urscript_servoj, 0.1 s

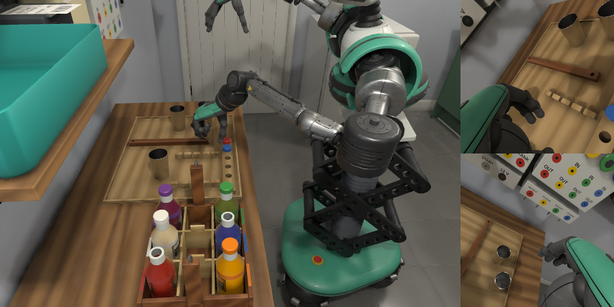R joints 126 25 -76 100 -99 100 -107, 484 -3 371, 0 0 -100, 100 0 0, 96, tips 15 -12 123, 21 106 124, 4 106 125, -13 107 122, -28 104 102. L joints 80 81 -68 126 70 -61 31, 487 255 133, 0 1 -100, -95 30 0, 41, tips 15 -19 125, 24 -75 125, 6 -75 125, -10 -40 66, -22 -39 60. Torso joints 193. Base. Camera 299 1026 641, 14 -80 -58, -99 -17 0
servoj([2.1961, 0.4375, -1.3319, 1.7425, -1.7335, 1.7482, -1.8743]) # right
rq_move(0) # right
set_thumb([0.015, -0.012, 0.123]) # right
set_index([0.021, 0.106, 0.124]) # right
set_middle([0.004, 0.106, 0.125]) # right
set_ring([-0.013, 0.107, 0.122]) # right
set_little([-0.028, 0.104, 0.102]) # right
servoj([1.3957, 1.4152, -1.1810, 2.1962, 1.2209, -1.0607, 0.5368]) # left
rq_move(147) # left
set_thumb([0.015, -0.019, 0.125]) # left
set_index([0.024, -0.075, 0.125]) # left
set_middle([0.006, -0.075, 0.125]) # left
set_ring([-0.010, -0.040, 0.066]) # left
set_little([-0.022, -0.039, 0.060]) # left
set_torso([0.193])
set_base([0.000, 0.000, 0.0000])

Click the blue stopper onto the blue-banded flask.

servoj([2.1950, 0.4380, -1.3324, 1.7429, -1.7339, 1.7471, -1.8740]) # right
servoj([1.3533, 1.3310, -1.2117, 2.2735, 1.0666, -1.0927, 0.7100]) # left
rq_move(143) # left
set_thumb([0.015, -0.018, 0.124]) # left
set_index([0.024, -0.076, 0.125]) # left
set_little([-0.021, -0.039, 0.060]) # left
